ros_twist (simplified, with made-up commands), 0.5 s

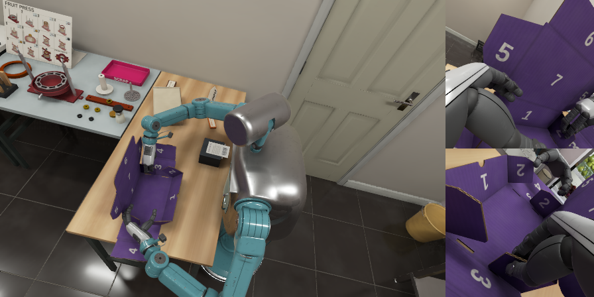R 509 -82 53, 0 1 -100, 1 100 1, 0, tips 16 40 124, 21 51 125, 5 51 124. L 478 147 108, 1 -98 -21, -100 0 -6, 77, tips 15 -1 124, 21 -92 125, 4 -94 125. Base. Camera 283 551 1070, -8 -63 -77, -98 -8 16

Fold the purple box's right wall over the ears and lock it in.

right_twist: {linear: {x: 0.000, y: 0.000, z: 0.000}, angular: {x: 0.00, y: 0.00, z: 0.00}}
right_gripper: {position: 0.000}
right_thumb: {thumb_x: 0.000, thumb_y: 0.000, thumb_z: 0.000}
right_index: {index_x: 0.000, index_y: 0.000, index_z: 0.000}
right_middle: {middle_x: 0.000, middle_y: 0.000, middle_z: 0.000}
left_twist: {linear: {x: 0.001, y: 0.074, z: -0.093}, angular: {x: 0.41, y: 0.03, z: 0.01}}
left_gripper: {position: 0.076}
left_thumb: {thumb_x: 0.000, thumb_y: 0.000, thumb_z: 0.000}
left_index: {index_x: 0.000, index_y: 0.000, index_z: 0.000}
left_middle: {middle_x: 0.000, middle_y: 0.002, middle_z: 0.000}
cmd_vel: {linear: {x: 0.000, y: 0.000}, angular: {z: 0.000}}
